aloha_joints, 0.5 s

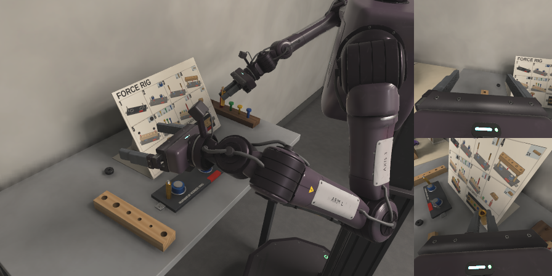R joints 57 82 -91 121 -8 -6 -112, 483 -192 154, 60 55 -58, 67 -74 0, 15. L joints -18 13 54 130 -61 -12 -136, 461 408 317, 98 -12 -18, -13 -99 -2, 110. Torso joints 782. Base. Camera 165 864 684, 28 -78 -55, -93 -37 5
[-0.307, 0.228, 0.950, 2.268, -1.063, -0.210, -2.370, 1.00, 0.995, 1.428, -1.597, 2.117, -0.133, -0.098, -1.949, 0.13, 0.782, 0.000, 0.000, 0.000]

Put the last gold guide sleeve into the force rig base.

[-0.309, 0.225, 0.949, 2.266, -1.061, -0.209, -2.375, 1.00, 1.021, 1.197, -1.638, 2.236, -0.151, -0.359, -1.952, 0.00, 0.784, 0.000, 0.000, 0.000]
